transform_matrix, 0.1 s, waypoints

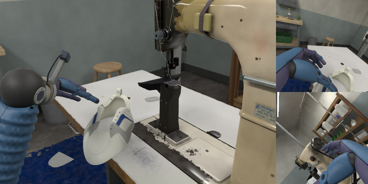R 541 -55 1071, -6 99 12, 100 6 6, 116, tips 15 -27 139, 23 111 142, 6 111 142, -11 111 137. L 514 615 886, 83 5 -56, 6 -100 -1, 67, tips 15 1 143, 23 -81 142, 6 -81 142, -10 -82 137. Camera 271 -14 1176, 51 76 -40, 82 -57 -4
right matrix: -0.054 0.997 -0.063 0.541 -0.124 0.056 0.991 -0.055 0.991 0.061 0.121 1.071; gripper: 0.116; thumb: 0.015 -0.027 0.139; index: 0.023 0.111 0.142; middle: 0.006 0.111 0.142; ring: -0.011 0.111 0.137
left matrix: 0.558 0.061 0.828 0.514 0.030 -0.998 0.053 0.615 0.830 -0.005 -0.558 0.886; gripper: 0.067; thumb: 0.015 0.001 0.143; index: 0.023 -0.081 0.142; middle: 0.006 -0.081 0.142; ring: -0.010 -0.082 0.137

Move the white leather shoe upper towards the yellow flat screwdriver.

right matrix: -0.056 0.996 -0.063 0.541 -0.125 0.055 0.991 -0.055 0.991 0.063 0.121 1.071
left matrix: 0.573 0.059 0.818 0.520 0.032 -0.998 0.050 0.608 0.819 -0.003 -0.573 0.880; gripper: 0.065; thumb: 0.015 0.000 0.143; index: 0.023 -0.078 0.142; middle: 0.006 -0.080 0.142; ring: -0.010 -0.081 0.137
